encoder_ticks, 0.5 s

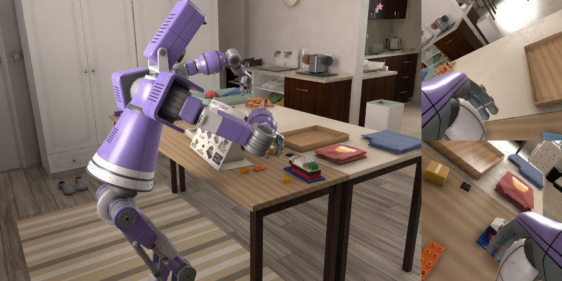R joints 81 36 -67 100 37 -77 58, 558 -106 901, -6 0 -100, 100 2 -6, 44, tips 15 18 124, 24 78 125, 6 77 125, -10 40 65. L joints 119 34 -82 57 61 -77 48, 702 289 1114, 0 0 -100, -91 -41 0, 43, tips 15 -17 124, 24 -75 125, 6 -75 125, -10 -40 66. Torso joints 454. Base. Camera -526 -1382 1498, 49 82 -30, 85 -52 -3
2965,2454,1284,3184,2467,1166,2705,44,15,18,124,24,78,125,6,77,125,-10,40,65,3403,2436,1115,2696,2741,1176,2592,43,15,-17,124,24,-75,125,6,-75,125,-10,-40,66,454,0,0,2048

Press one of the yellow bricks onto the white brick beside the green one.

2903,2392,1195,3321,2332,1143,2781,46,15,16,124,23,77,125,7,77,125,-10,40,67,3404,2436,1116,2697,2740,1175,2593,43,15,-18,124,24,-76,125,6,-76,125,-10,-40,66,453,0,0,2048
